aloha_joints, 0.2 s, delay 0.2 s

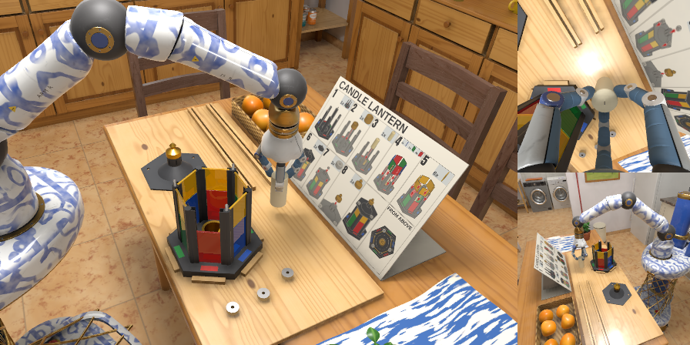R joints 45 46 2 72 12 61 36, 512 -364 140, 16 12 -98, 10 -99 -11, 32, tips 0 -23 145, 22 12 146, -21 13 146. Torso joints 498. Base. Camera -147 -806 763, 63 48 -61, 62 -78 3
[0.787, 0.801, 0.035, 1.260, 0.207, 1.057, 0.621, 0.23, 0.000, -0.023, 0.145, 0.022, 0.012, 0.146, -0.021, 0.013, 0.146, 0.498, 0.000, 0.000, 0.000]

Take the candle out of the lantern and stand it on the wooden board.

[0.790, 0.843, 0.037, 1.301, 0.215, 0.971, 0.599, 0.12, 0.000, -0.004, 0.136, -0.005, -0.004, 0.130, 0.006, -0.001, 0.130, 0.498, 0.000, 0.000, 0.000]
